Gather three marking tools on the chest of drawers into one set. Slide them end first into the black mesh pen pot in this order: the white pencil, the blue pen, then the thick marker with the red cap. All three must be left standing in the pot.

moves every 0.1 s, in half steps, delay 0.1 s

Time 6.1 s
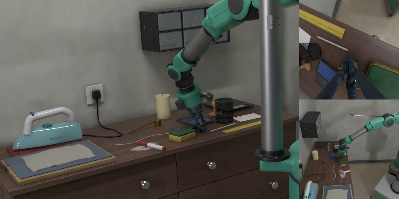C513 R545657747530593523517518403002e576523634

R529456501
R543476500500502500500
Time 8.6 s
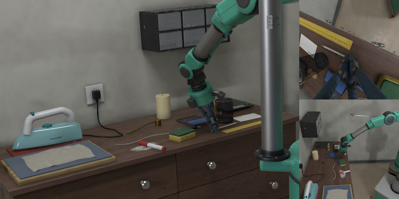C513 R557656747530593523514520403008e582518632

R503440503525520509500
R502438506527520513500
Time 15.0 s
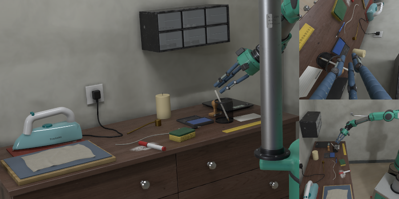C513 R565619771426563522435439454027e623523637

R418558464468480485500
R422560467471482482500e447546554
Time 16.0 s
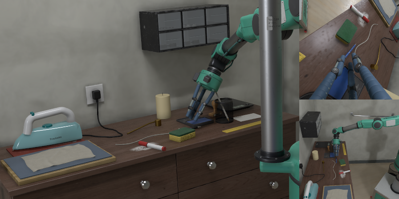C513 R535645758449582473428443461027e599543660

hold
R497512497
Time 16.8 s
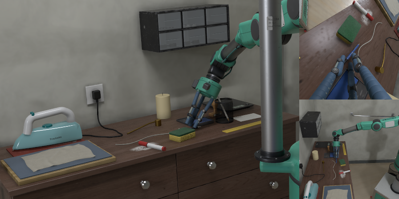C513 R534654757450582472428443460027e598548661

R497514499
R497514499
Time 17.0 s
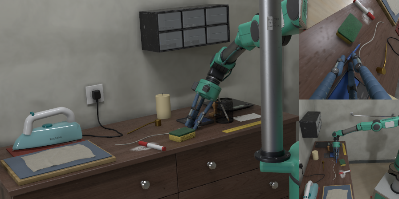C513 R533655757450582472428443460027e598549661

R497514499500498500492
hold
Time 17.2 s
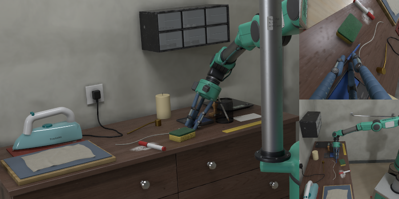C513 R533655757450582472428443461027e598549661

hold
hold
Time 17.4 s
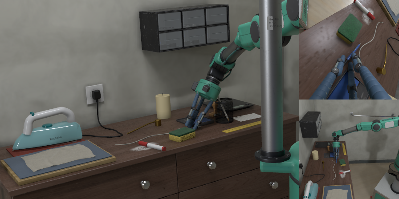C513 R533655757450582472428443460027e598549661

hold
hold
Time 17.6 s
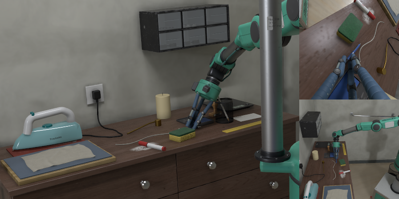C513 R533655757450582472429443460020e598549661

R497512497500500500490
hold
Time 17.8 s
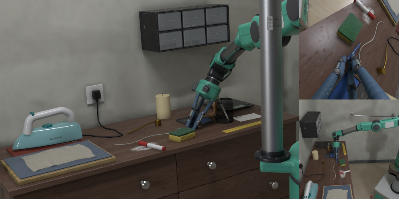C513 R533655757450582472428443460020e598549661

hold
hold
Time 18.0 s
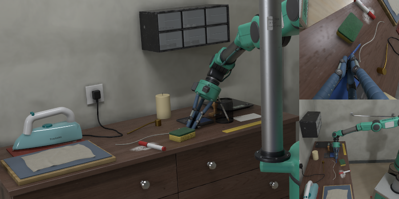C513 R533656757450582472429443460012e597550661

hold
R498508496500500500506
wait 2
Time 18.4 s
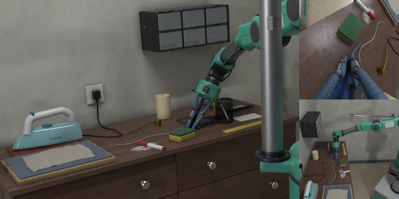C513 R533656757450582472429443460012e598549661

R501492497
R503472501
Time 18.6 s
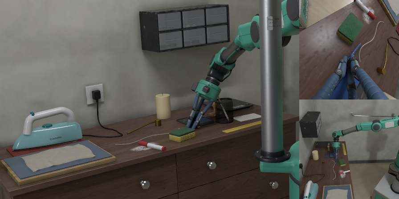C513 R533656757450582472429443460012e598549661

R510440509510496494500
R520418518522492485500
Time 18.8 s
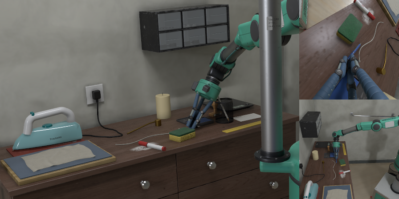C513 R533654757450582472429443460012e598548661

R532408526533488476500
R541416533539484469500
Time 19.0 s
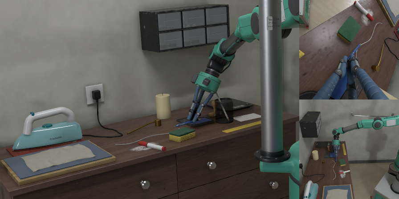C513 R535648758453585476428447456012e598540658

R548420539539480464500
R552426542541480462500
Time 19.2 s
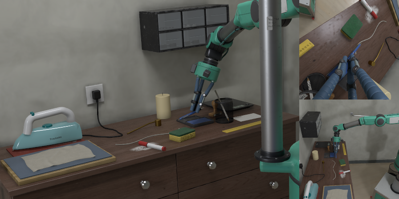C513 R539636762464593488426464444012e597530653

R556432546541480462500
R561436549538480461500
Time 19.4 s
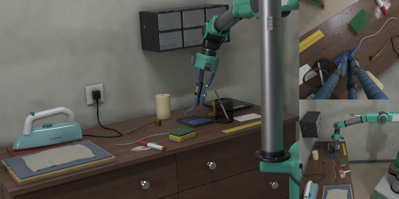C513 R545628766477597500427483434012e595522648

R562442550537480459500
R562448552536482457500
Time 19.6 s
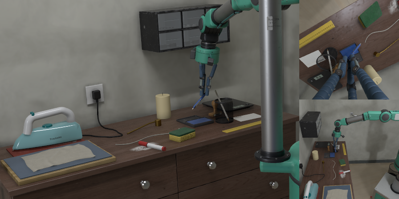C513 R551621771490599512431502428012e595517644

R566450551534482456500
R568456554533482454500
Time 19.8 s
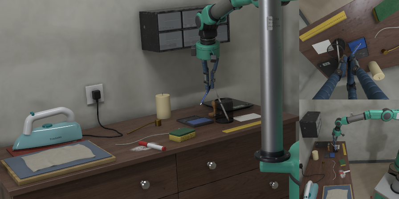C513 R558616777503597525438521425012e594514641

R564468552532482452500
R554476543530484453500
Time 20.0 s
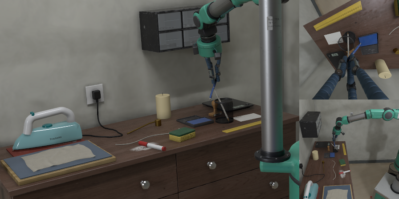C513 R565611783516592536448539424012e593512638

R541488531525488460500
R527502519519492468500
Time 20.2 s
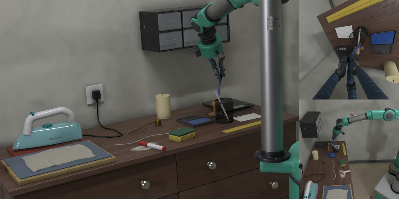C513 R571608787528584547460554426012e592513636

R514506507511494480500
R503502503
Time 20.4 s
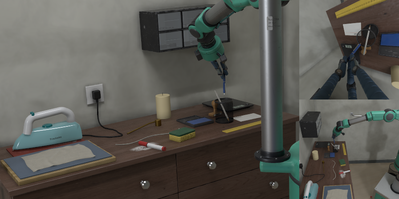C513 R574608789536577553470563429012e591515635

hold
hold
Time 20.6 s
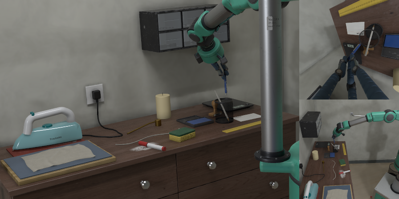C513 R574608790538574555473566430012e590516635

hold
hold
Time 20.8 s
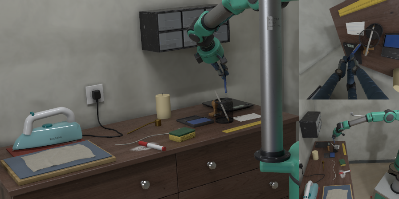C513 R574609790538574555473566430012e590516635

R502500499
hold
R502498499
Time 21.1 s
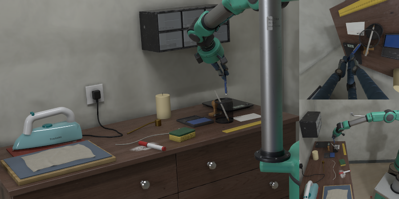C513 R575609790538574555473566430012e590516635

hold
Re499516498
hold
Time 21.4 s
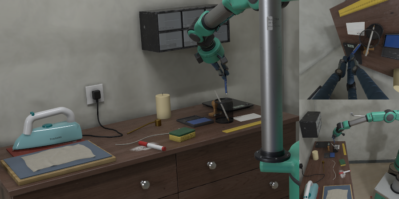C513 R575608790538574555473566430012e591516635

R498506496
R498518490
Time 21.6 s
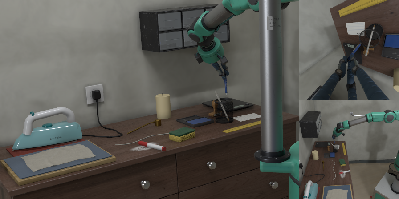C513 R575609790538574555473566430012e591517635

R498534486
R498546484
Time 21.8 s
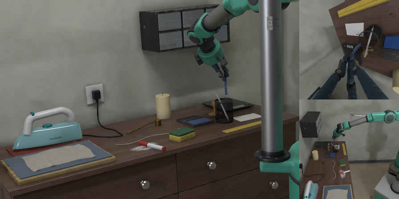C513 R574610789538574555473566430012e591517634

R500556483
R500560483
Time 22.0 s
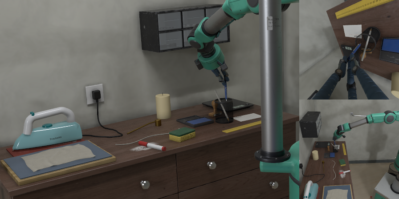C513 R574616787538574555473566430012e590518634

R500556485
R498548486
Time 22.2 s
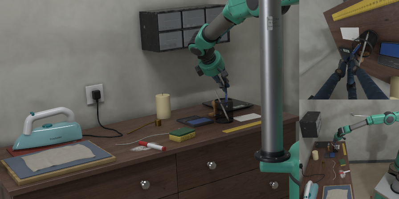C513 R574623785538574555473566430012e590521634

R499540487
R499528492
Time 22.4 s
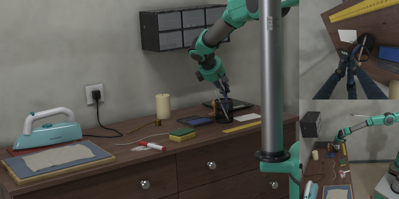C513 R574628783538574555473566430012e590523633

R500520494
R500514496
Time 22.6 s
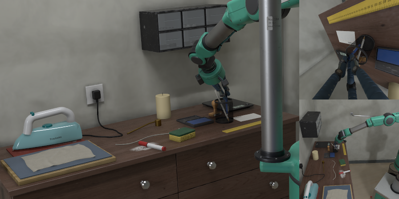C513 R574631783538574555473566430012e590524633

R501508497500500500513
Re501516497
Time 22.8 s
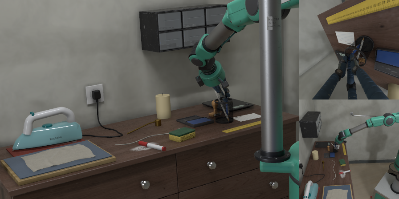C513 R574632782538574555473566430012e590524633

Re501516497
hold
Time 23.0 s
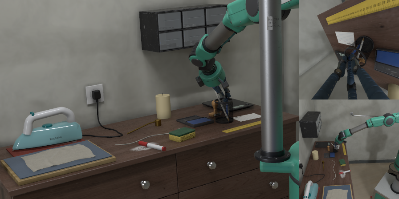C513 R574632782538574555473566430016e590525633

hold
hold
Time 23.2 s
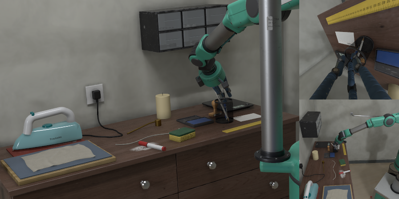C513 R574632782538574555473566430026e590526633

hold
hold
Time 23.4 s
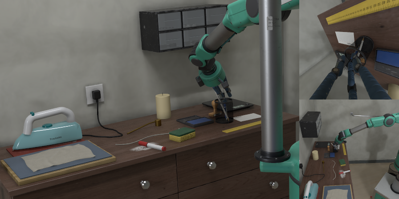C513 R574632782538574555473566430026e590526633

R494484491
R488466481500498500500
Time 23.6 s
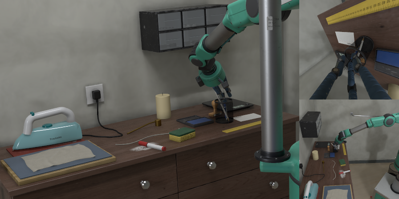C513 R574632782538574555473566430026e590526633

R474446463498488496500
R460444445495476493522
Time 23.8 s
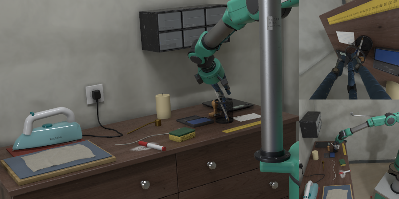C513 R573629781537574556473566430026e590523631

R446458427494460490500
R438478417491450489500
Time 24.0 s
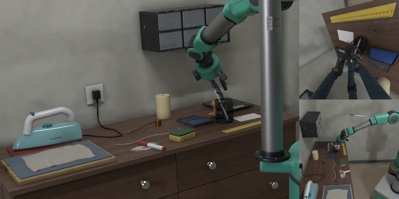C513 R567622773533574559484566426026e590517625

R431496411490446487500
R430502412492446486500
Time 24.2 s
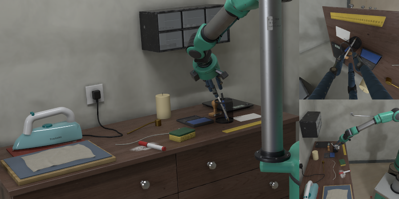C513 R560620764525574562502564423044e591510617

R430510412494446485500
R432512413494446485500
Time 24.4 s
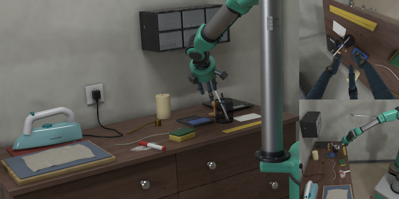C513 R554621757518574564517562423048e592505609

R431516411496446484500
R430518414497444486500
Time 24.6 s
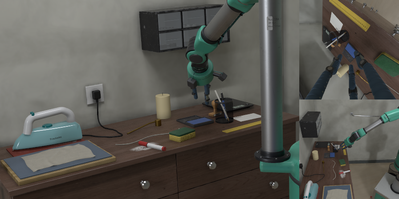C513 R547622747510575566535559428048e593501603

R430522414497444486500
R431522416498444486500
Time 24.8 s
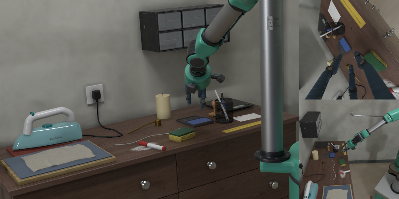C513 R540624738500575566553556436048e594498598

R428524415500444485500
R430526418501444487500
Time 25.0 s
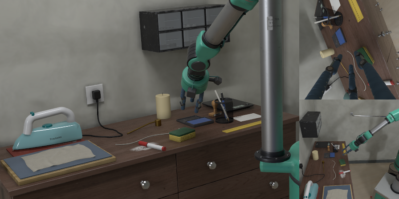C513 R530627727489575565571552452048e594495594

R430530418501444487500
R430530418503444486500
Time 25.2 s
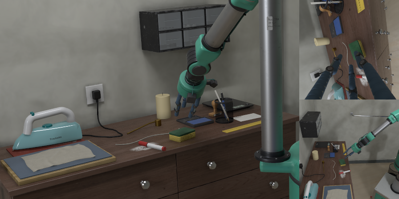C513 R525629720482575563579549464048e594493591

R429536421505444485500
R430540425505444487500
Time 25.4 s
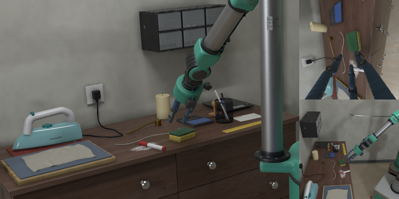C513 R515633709472576559589543486048e593492589

R436542433506444489500
R448542446506446489500
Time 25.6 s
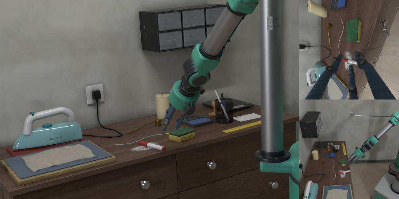C513 R508637702465576555592539506048e592493588

R465540467505454491500
R479532485504464494500
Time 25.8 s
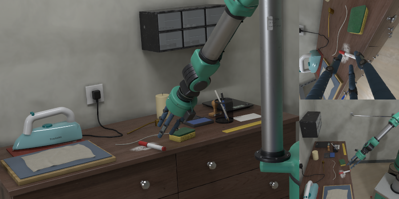C513 R503641696458576549591534524048e591494588

R491516495501480497500
R497506499500492500500
